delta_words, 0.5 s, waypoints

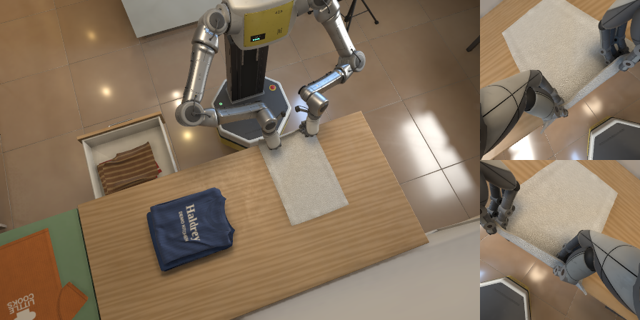R 167 1631 681, -6 90 43, 39 42 -82, 0, tips 18 45 132, 25 61 135, 6 59 134, -11 56 132. L 317 1631 737, -22 90 37, -22 -42 88, 0, tips 17 -41 136, 21 -56 136, 7 -57 137, -11 -52 132. Base. Camera 2459, 0 94 33, 100 0 0

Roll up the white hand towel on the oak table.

R right 2 near 10 tipaway 18 tipleft 7 open 1t501515494i498490496m500496498 L right 4 near 8 tipaway 19 tipleft 7t503472489i500516494m499509495r500500500 B500500500
